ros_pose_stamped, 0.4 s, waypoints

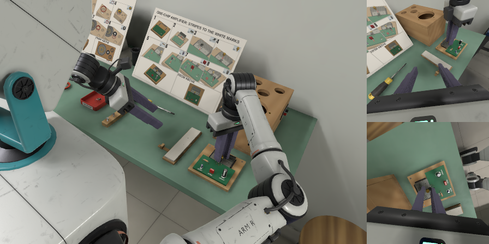R 555 -109 839, 0 0 -100, -89 45 0, 20. L 491 111 909, 57 -44 -70, -61 -79 0, 70. Base. Camera -27 -328 1469, 64 41 -65, 60 -79 9
right_pose: {position: {x: 0.5545, y: -0.1091, z: 0.8386}, orientation: {x: 0.526, y: -0.851, z: -0.001, w: 0.000}}
right_gripper: {position: 0.0196}
left_pose: {position: {x: 0.4906, y: 0.1113, z: 0.9090}, orientation: {x: 0.871, y: -0.298, z: 0.369, w: 0.127}}
left_gripper: {position: 0.0700}
base: {forward: 0.0000, left: 0.0000, turn_left: 0.000}

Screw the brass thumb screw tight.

right_pose: {position: {x: 0.5550, y: -0.1097, z: 0.8388}, orientation: {x: 0.770, y: -0.639, z: -0.001, w: 0.001}}
base: {forward: -0.0002, left: 0.0000, turn_left: 0.000}
